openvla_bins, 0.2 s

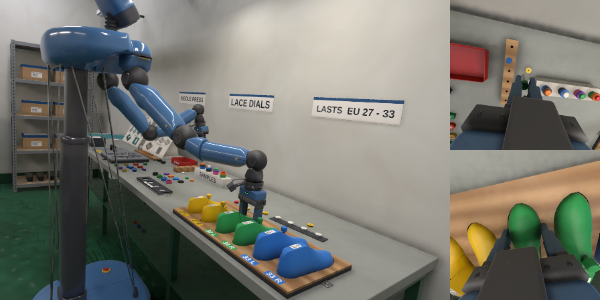R 87 256 1077, -10 98 16, 58 19 -79, 65. L -137 -29 1887, 12 97 22, 58 11 -81, 16. Base. Camera 436, 9 -98 -15

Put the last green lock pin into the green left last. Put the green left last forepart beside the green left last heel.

128 128 128 127 128 128 202 128 128 128 128 128 128 1 128 128 128
